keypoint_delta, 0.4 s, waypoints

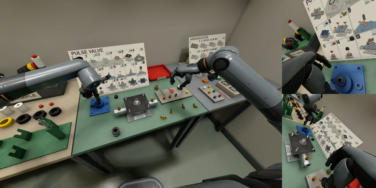R 196 344 422, -12 99 8, -80 -15 58, 31, tips 17 23 123, 26 70 124, 6 71 124, -13 41 66. L -285 447 413, 1 100 0, 82 -1 -57, 45, tips 17 -5 124, 27 -88 125, 6 -44 74, -13 -40 66. Base. Head -8 45. Camera 536, 0 71 71, 100 0 0

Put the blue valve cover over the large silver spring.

R602474512494501507485493508t500501500i500500500m500499500r500500500 L508511505506500500495500502t500504500i501497500m500500501r500500501 B500500500 E500500
